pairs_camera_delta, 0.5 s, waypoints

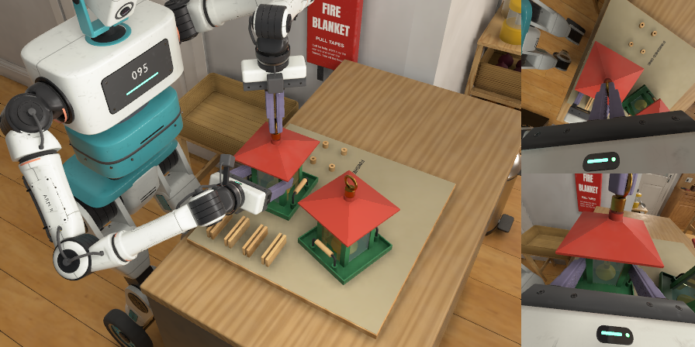R 23 4 1290, 50 -25 83, 84 35 -40, 89. L 33 -107 1215, 5 70 71, 100 -8 2, 5. Base. Camera 1878, -5 -70 -71

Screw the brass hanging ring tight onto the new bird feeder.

R: position x=+0 y=+0 z=+0 rotation rx=+0.0 ry=+0.1 rz=+0.1 grip=-10 | L: position x=+0 y=+1 z=+1 rotation rx=+0.0 ry=-0.1 rz=-0.1 grip=+40 | base forward=+0 left=+0 turn_left=+0.0
